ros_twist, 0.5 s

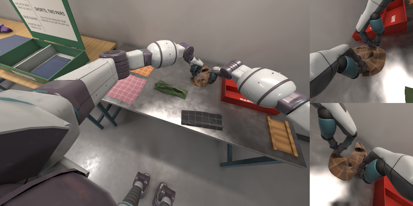R 873 -121 48, 2 0 -100, 99 12 2, 0, tips 23 52 152, 32 70 155, 6 65 152. L 894 20 47, 1 -2 -100, -69 72 -2, 0, tips 20 -63 148, 34 -59 152, 5 -66 153. Base. Head 24 57. Camera 155 28 670, 49 22 -84, 41 -91 0

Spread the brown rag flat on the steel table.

right_twist: {linear: {x: 0.000, y: -0.003, z: 0.008}, angular: {x: 0.00, y: 0.00, z: 0.00}}
right_gripper: {position: 0.000}
right_thumb: {thumb_x: 0.000, thumb_y: 0.000, thumb_z: 0.000}
right_index: {index_x: 0.000, index_y: 0.000, index_z: 0.000}
right_middle: {middle_x: 0.000, middle_y: 0.000, middle_z: 0.000}
left_twist: {linear: {x: 0.000, y: 0.002, z: 0.008}, angular: {x: 0.00, y: 0.00, z: 0.01}}
left_gripper: {position: 0.000}
left_thumb: {thumb_x: -0.003, thumb_y: 0.010, thumb_z: 0.005}
left_index: {index_x: 0.002, index_y: -0.004, index_z: 0.002}
left_middle: {middle_x: 0.000, middle_y: -0.005, middle_z: 0.002}
cmd_vel: {linear: {x: 0.000, y: 0.000}, angular: {z: 0.000}}
head: {pan: 0.00, tilt: 0.00}
